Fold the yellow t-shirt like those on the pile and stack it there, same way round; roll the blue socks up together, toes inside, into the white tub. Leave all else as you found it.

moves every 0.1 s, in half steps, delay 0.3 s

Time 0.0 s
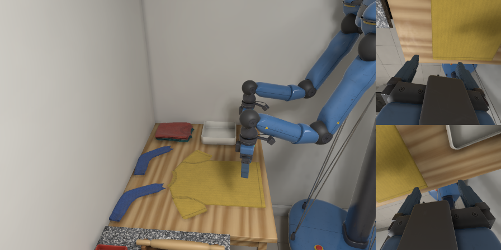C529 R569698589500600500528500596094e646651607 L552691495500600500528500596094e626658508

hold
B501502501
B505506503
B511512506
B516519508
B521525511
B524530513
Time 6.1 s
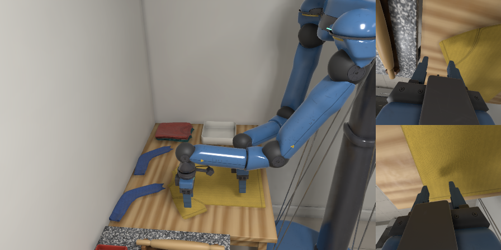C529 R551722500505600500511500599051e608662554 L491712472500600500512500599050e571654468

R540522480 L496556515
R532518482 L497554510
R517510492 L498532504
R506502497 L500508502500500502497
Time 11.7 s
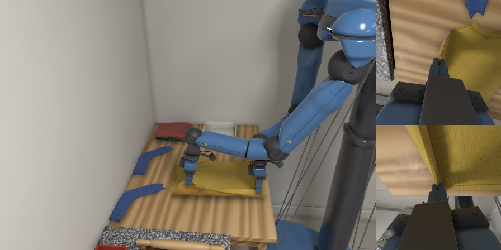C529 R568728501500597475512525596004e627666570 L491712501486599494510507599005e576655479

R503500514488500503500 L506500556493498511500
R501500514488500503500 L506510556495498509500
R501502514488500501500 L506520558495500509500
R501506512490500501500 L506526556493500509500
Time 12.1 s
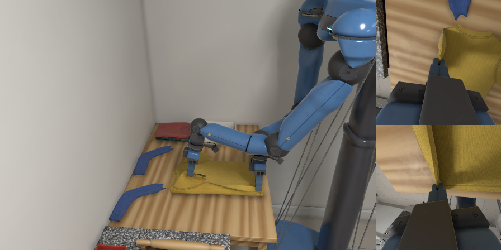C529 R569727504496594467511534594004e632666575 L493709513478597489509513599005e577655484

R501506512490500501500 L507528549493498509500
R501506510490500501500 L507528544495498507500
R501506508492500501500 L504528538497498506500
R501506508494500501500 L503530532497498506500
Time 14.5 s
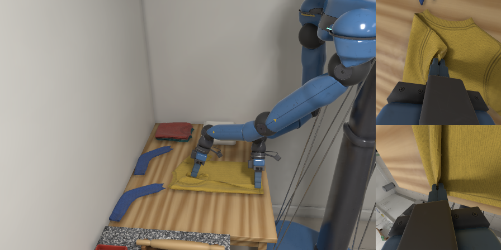C529 R570732513494585448510552585005e643665579 L496732538464590477502526597005e571644505

R502492516532500497500 L504494520512504499500
R501494510520500498500 L501496514
L500498504502502500500
hold
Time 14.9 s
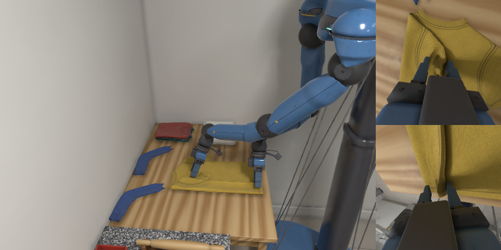C529 R570731516495593464511536593040e640666579 L496731541465592483504520598044e573646503

hold
L500500500
hold
R500500500502500500500
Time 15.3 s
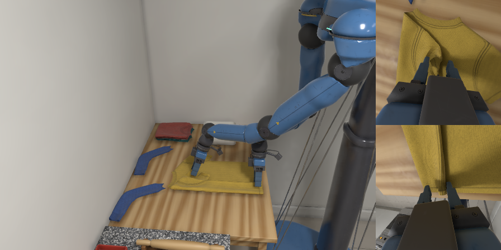C529 R570730517496596472511528595040e638666578 L496730543465593487506516599044e574647502

R502506504512500499500 L500502502506502499500
R505510508522500498500 L498506502514504499500
R505510510520500498500 L498506502514506499500
R505508512516500498500 L496504502512504499500
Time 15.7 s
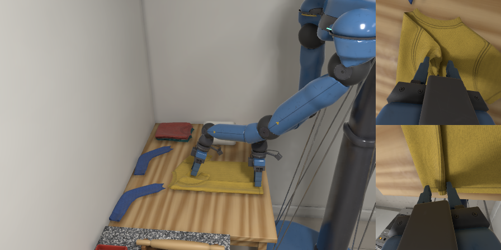C529 R570731518497597474511526596040e638666578 L496730543465593487506516599044e574646502

R505506513510500499500 L496504502510502499500
R503502514 L496502504508502501500
R504502520502500498500 L499500506504502502500
R505502524 L499500508
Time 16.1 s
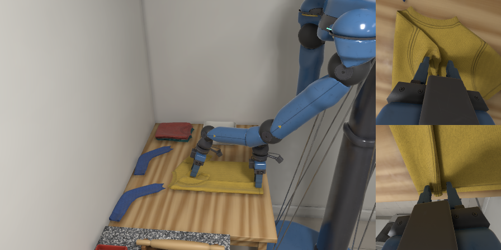C529 R571733520498599488511512599040e635666577 L496732543466594498509506599044e575649499

R503500528 L500500514500500502500
R503500532 L500500520500500504500
R504500536 L503500526500500504500
R504500536502500502500 L505500532500500504500
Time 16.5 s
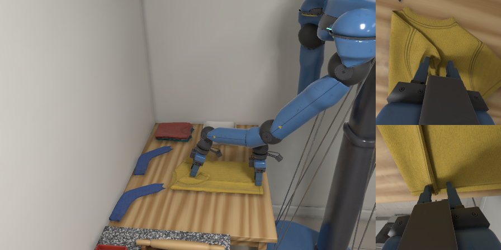C529 R572733524499599489511511599040e636666578 L495732545465594501510503599044e575649498

R500500522 L506500536500500504500
L506498540500500504500
L506498540500500504500
L506500542500500504500
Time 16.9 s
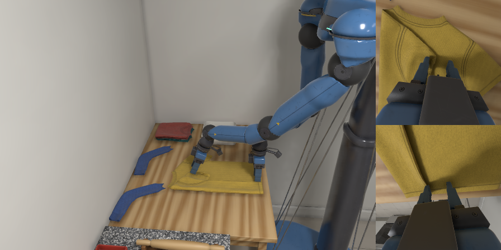C529 R573733532499599490511510599040e641665580 L496732551462593501510503599044e574647502

L503500526
hold
hold
hold
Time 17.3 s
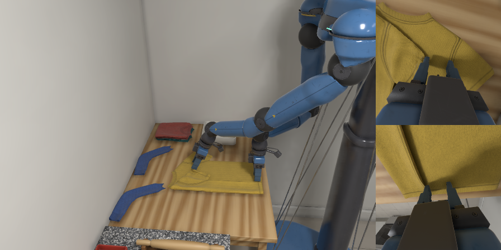C529 R573733532498599490511510599040e641665580 L497732560459591501510503599044e572641509

hold
hold
R501482514 L504482496500500498500
R503466528502500500500 L509464491500500496500
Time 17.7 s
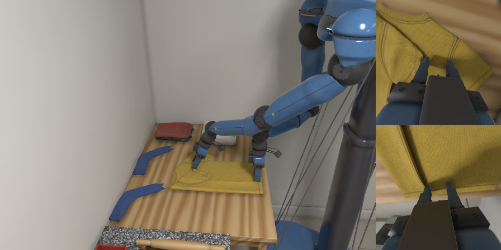C529 R573733532498599490511510599040e641665580 L497732560459591501510503599044e571640510

R502466534 L515464488499500494500
R498472538502500500500 L519470486499500492500
R493478549 L524478483499500492500
R486484558504500500500 L530486481501500492500
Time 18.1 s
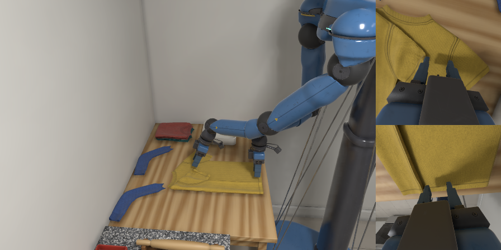C529 R573729536499600490511510599040e643665580 L499727559461592501510503599044e574644507

R477488569 L536490476501502490500
R472488579504500500500 L543490471499502490500
R465488584504500500500 L549492471501500490500
R459490585504500500500 L553494470501500490500
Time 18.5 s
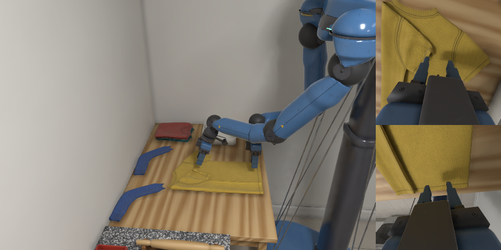C529 R571724548499600492511508599040e647664579 L505723555467595501511502599044e580650501

R450492582504500500500 L557496470501500490500
R446494574506500499500 L559496471501500490500
R442496561 L558498476501500488500
R438496545 L558500480499500488500
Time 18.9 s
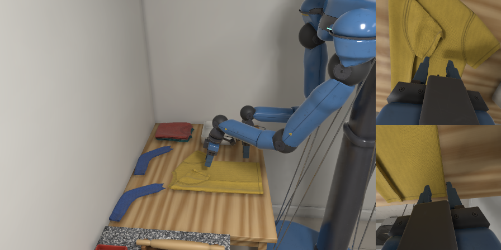C529 R563722566499600494511506599040e644665573 L516721548475597502511501599044e587657493

R429498534504500500500 L561500485499500488500
R424502526 L565502491499500488500
R418504523504500502500 L570506500499500486500
R412506522504500502503 L575506508498500484497
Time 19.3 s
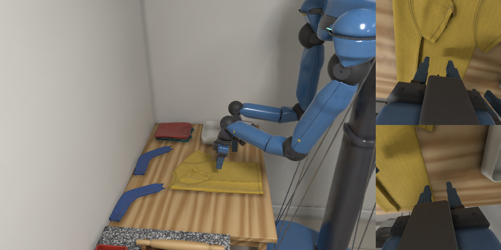C529 R549721579500600496511504599040e631666572 L529720543483599502512500599044e595661486

R410506522 L578506514498500484500
R410508524502500500500 L578508518499500486500
R416510523 L575510522499500486500
R424510520502500502500 L569510525499500486500
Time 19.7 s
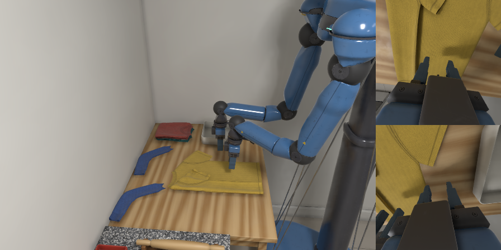C529 R531722584500600498511502599040e612665575 L545721543494600501511500599044e601663483

R439510515 L561510526499500488500
R453510509 L549510527499500490500
R466512506 L541512528499500492500
R474514505 L535514528499500494500
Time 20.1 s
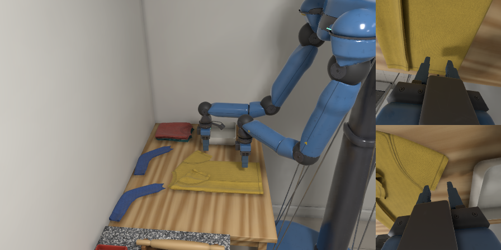C529 R513725589500600500511500599043e593659578 L561724548504600500511500599041e605664482

R480518502 L529518531499500494500
R482518502 L527520529501500494500
R488518499 L521518524502500496500
R492516499 L514516517500500498500
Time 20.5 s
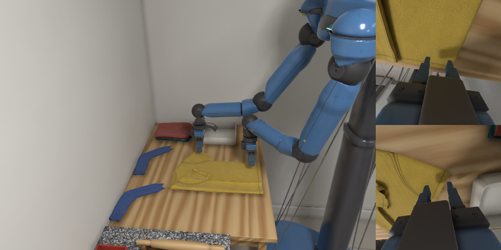C529 R505728591500600500511500599043e584654579 L570727554509600499511500599041e605663486

R498514500 L509516511500500498500
R500510500 L503514506
R500510500 L500514502
R500512500 L500514500
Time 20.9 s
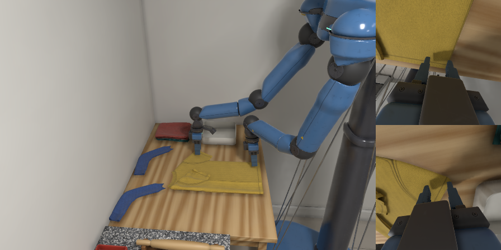C529 R503732591500600500511500599043e579651580 L575731559512599498511500599041e604662490

R500510500 L502512500
R500508500 L500510500
R500504500 L500506500500500500497
L500502500500500500509
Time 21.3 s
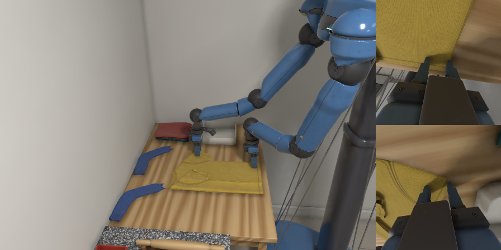C529 R503735591500600500511500599043e578650580 L575734560512599499511500599041e604662491

hold
hold
hold
hold
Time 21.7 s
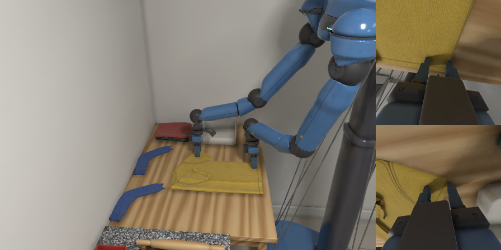C529 R503735591499600500511500599043e577650580 L575735560512599498511500599041e604662491

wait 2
R502504496500500500494 L500502496500500500493
R501504494500500500490 L499502492500500500490
R501504492500500498490 L499504492500500500490
R501504490500500498490 L501504492500500500490
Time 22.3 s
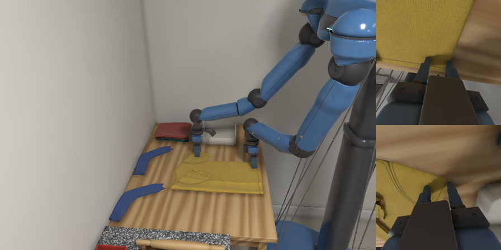C529 R503735591500600500511500599043e577650580 L575735560512599499511500599041e604662491

R501504490500500500490 L501502490500500498490
R501504492500500500490 L499502490500500498490
R501504492500500500490 L499504492500500500493
R501504492500502500490 L499504492500500500490
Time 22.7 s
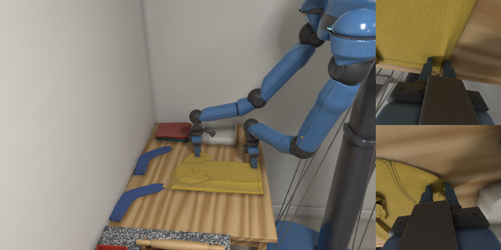C529 R502735589500600500511500599033e577650579 L575735559511599499512500599030e604662490

R501504490500502498490 L499502492500500500495
R501504490500500498490 L499504490500500500495
R501504490498498500490 L499504490
R501504492498500500493 L501502492
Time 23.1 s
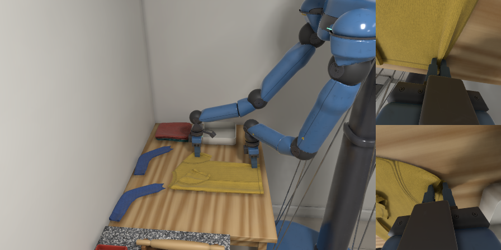C529 R502735588499600501512500599023e577650578 L574735557512599499512500599011e605662489

R502504496500500500493 L501502494
R502504498500500500493
hold
hold
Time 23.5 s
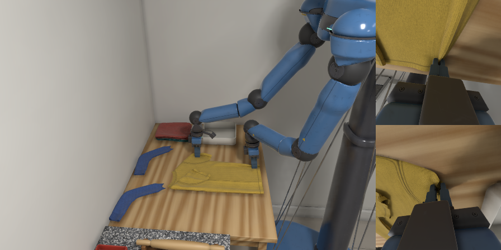C529 R502735586500600500512500599013e577650578 L574735556512599499512500599004e605663487

hold
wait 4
R502486498 L500498498504500498500
R502470496 L500494498506500497500
R499462492500500502500 L502490498508498499500
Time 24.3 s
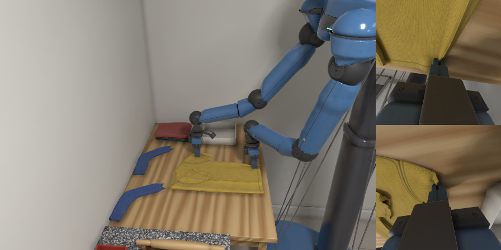C529 R502735585499600500512500599005e577650578 L574735555512599499511500599004e605663487

R499460488 L502488496510498499500
R500460484502500504500 L502488496510500501500
R498458480503500506500 L499488494510500503500
R497456474505500506500 L499486492512498503500
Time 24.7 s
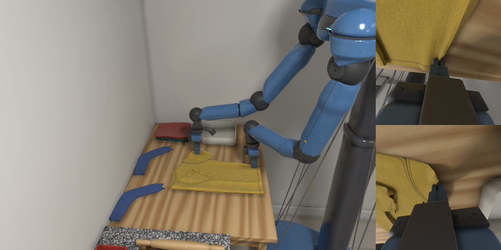C529 R502729584499600500512500599004e580652577 L574734555513599504511495599004e606664485

R497458470507500507500 L499486490512498503500
R496462464507500507500 L499488490513498505500
R496468462505500508500 L499490490513500505500
R494472460507500507500 L499492488513500505500
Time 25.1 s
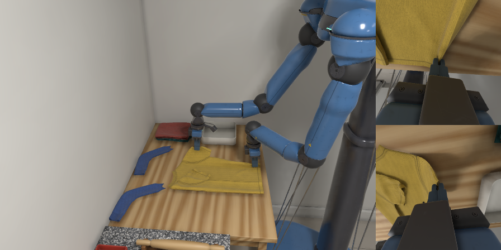C529 R501719579494600503512498599004e584654575 L574731553511599513510486599004e609665479

R495476456507502507500 L499494488515500504500
R495480450507502509500 L500494486513500505500
R494482446509500509500 L500494486513498505500
R494486446509502507500 L499496486513498505500
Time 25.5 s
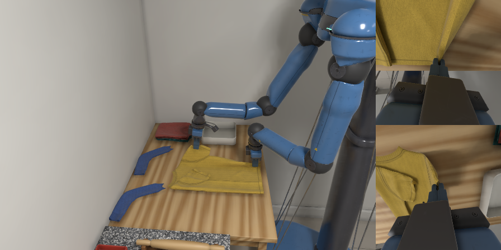C529 R500712570489599508512493599004e587656571 L574728551508597523510477597004e613666472

R494490444509502507500 L499498486512500503500
R494500442509502507500 L499498486512500501500
R494510442509502507500 L499500486512500501500
R494520440507500507500 L499504486512500499500
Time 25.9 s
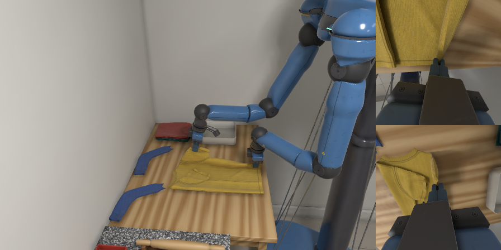C529 R499709559483597515514488598004e588656565 L574727548504595532511468594004e617666465

R494526442507500507500 L499506486510500499500
R495528450507502507500 L499504488510500499500
R496528458507502507500 L499506490510500499500
R497528468507502505500 L499506492508500499500
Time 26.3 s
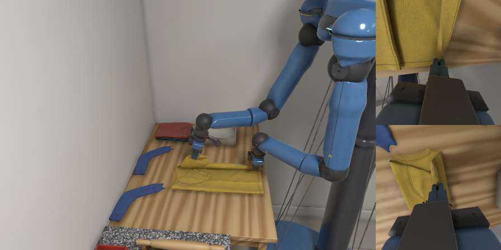C529 R497712545477595521516482597004e587655559 L573728545505591541510459591004e621666460

R497528476504502504500 L500506496506500499500
R498526482502500504500 L502508496506500499500
R498528484504500504500 L499508494506500499500
R499530486504500504500 L500506496506500499500
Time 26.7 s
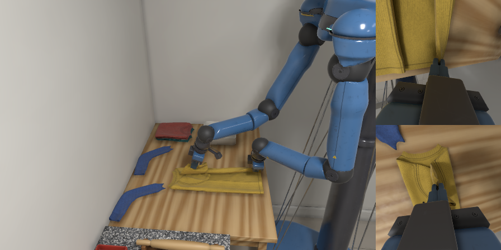C529 R497719537474593527519477596004e585653553 L573729543505588547510453588004e624666458

R499528488502502504500 L500508498506500499500
R501530492 L500508498
R499528494502500502500 L500508498504500500500
R500518498
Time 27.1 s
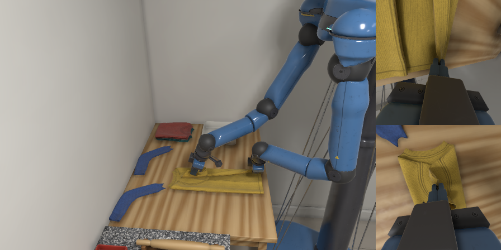C529 R496725534472591530520475595004e582650550 L573731542506586551510449585004e625666457

R500506500
hold
hold
hold
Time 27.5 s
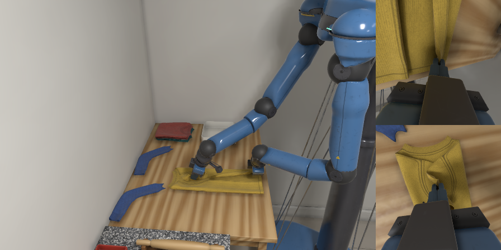C529 R496730533471590531520474594004e580648548 L573732541506585553510447584004e626666457

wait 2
R499496494494498501510 L499500494
R499494488490496501525 L501500488498500500509
R500494486488496501500 L500498484492500501500
R500494486488496499540 L498496484486500501523
R499496488490496499500 L498494484478500502500
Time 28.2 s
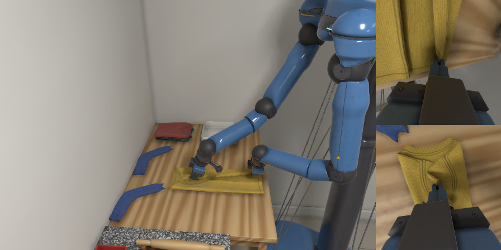C529 R496730532470591528519477595004e580648548 L573732541506585553510447584004e626666457

R497498488490496499500 L498492484474500503536
R497502486488496499500 L499492486476500503500
R497502486488496499500 L499492490482500502500
R497504488488496499500 L501496494490500501500
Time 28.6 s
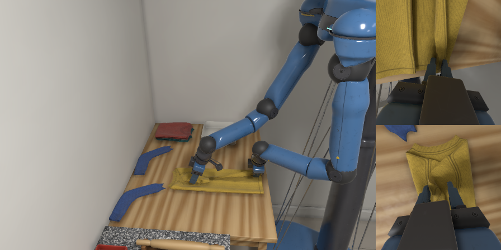C529 R496729529470593520516485597044e582650550 L572731537505591541511458590023e626666457

R497504486490498499500 L502498498494500501500
R498504484494498501500 L500500500
R496502482
R498500478498500500500 L500500500
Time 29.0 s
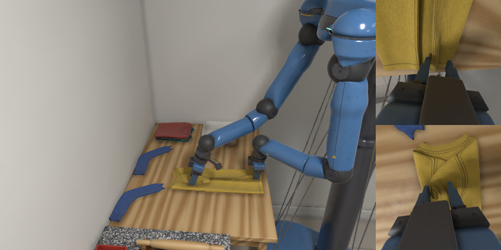C529 R495729526470595510514494599044e582651551 L572730535503595531511469595040e624666458

R495498474498500502500
R495500472498498504500
R499500470 L502500500498500500500
R498498466500500504500
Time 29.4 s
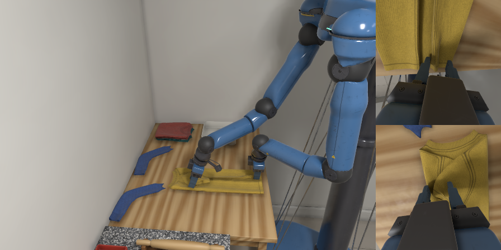C529 R494730521469595508513496599044e581649550 L572730535503595530511470595040e623666458

R496498466501500506500 L500500500
R498500480500500504500
hold
R500500500 L500500500
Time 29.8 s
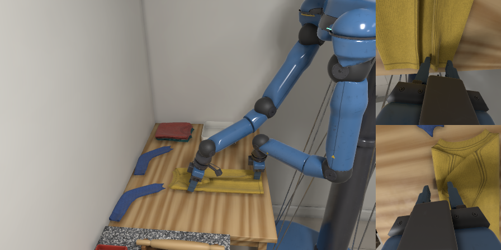C529 R493730514466594508513497599044e579647546 L572730535503596529511471595040e623666458

hold
R500496500
R500484500498500502500
R500470500
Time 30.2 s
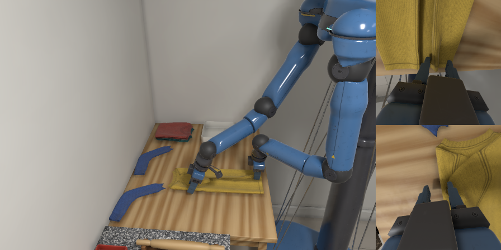C529 R493730513465593508513497599044e578646544 L572730535503596529511471595040e623666458

R500466502498500502500
R501468506498498502500
R504472518500494500500
R503472530502492498500
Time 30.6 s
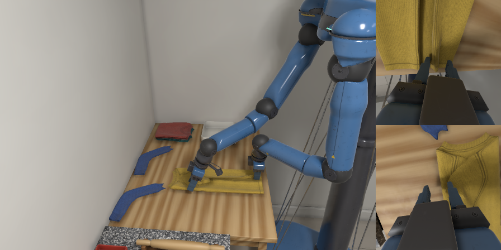C529 R493725513464593507513498599044e581648546 L572730535503596529511471595040e623666458

R503474550504486496500 L500500500494500501500
R503476566504478496500 L500502500488500501500
R503478580503474494500 L502504500480500502500
R501478586505472491500 L502504498472500503500
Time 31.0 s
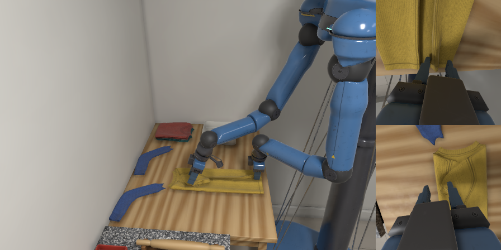C529 R493719518464593505507497600044e585651550 L572730535503596528511471595040e623666458

R501478586505468491500 L500504500468500503500
R501480582505468491500 L502504498466500504500
R502482570505470493500 L502502498466500504500
R500484558505472493500 L502502498470500503500
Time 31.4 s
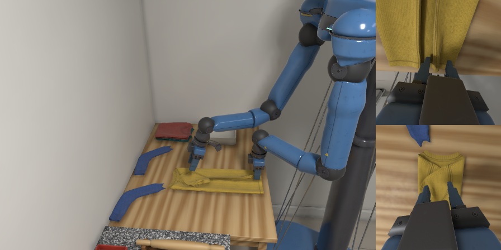C529 R494714536468595501486495599044e588656558 L572731535501599511511488599040e619666462

R497484547505472493500 L502500498478500502500
R494482535503474494500 L500500498486500501500
R495484531503474494500 L500500496492500501500
R497486530504474496500 L501500490
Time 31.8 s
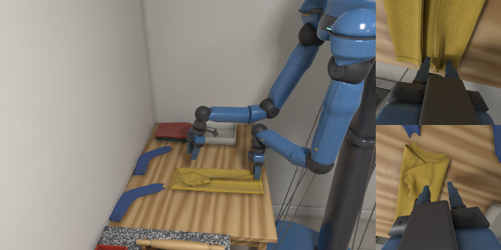C529 R494710551474596497463493593044e589657565 L573732534498599488511512599040e614666471

R495486529504476496500 L500500482
R497488525504476496500 L499500476
R496490521504476496500 L499500472
R494490517504476496500 L497500468
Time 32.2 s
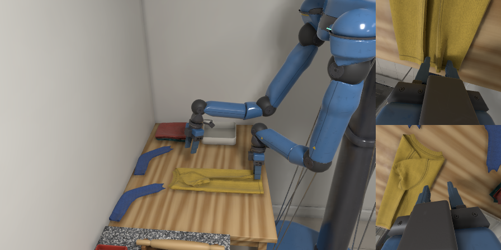C529 R493706558479598495445492583044e585655568 L573732533498598483511518598040e612666474

R493490513502478496500 L494500466
R495494511502480496500 L492498467500502500500
R493494507502482496500 L484486465504506498500
R492496503502482498500 L474472467508510497500
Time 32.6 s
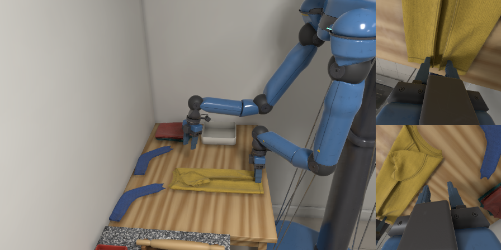C529 R492704562483598493430493571044e582653570 L572732526498598483511517598040e615666469

R492496501502484498500 L465462470510516497500
R492496501502484498500 L457456472512522497500
R492496501502484498500 L451458475510524497500
R492496501502484498500 L446462480506526499500
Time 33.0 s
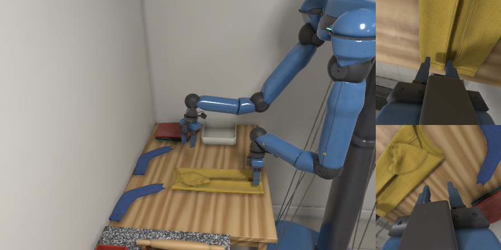C529 R490703564487599492420494560044e578651571 L567728519499599487517513598040e618666464

R492496501502484498500 L438462487506528501500
R494498501500484496500 L430462489506530501500
R492498501500484498500 L423464490504532502500
R492498499502484498500 L419466491504532504500
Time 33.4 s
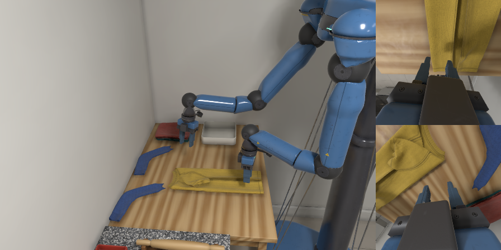C529 R488702564490599492413495550044e575648571 L556719514499600495536505593040e618666465

R492498497502486498500 L415466495506534503500
R491496495502486498500 L417468497504536504500
R493498495500486498500 L420472501504534504500
R491496493500488498500 L422476502504534502500
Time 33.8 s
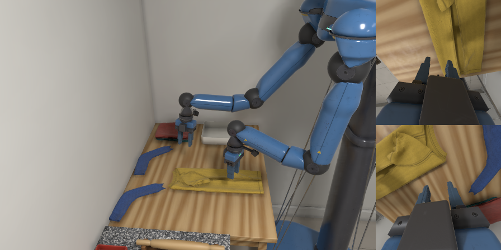C529 R487702564493599492408497538044e571646571 L538711512497600500558502582040e609666470

R491496491502488498500 L426480506502532502500
R493498491502488498500 L433486509502530502500
R491498489500488500500 L439490509502530502500
R491498487500488500500 L445492510502528502500
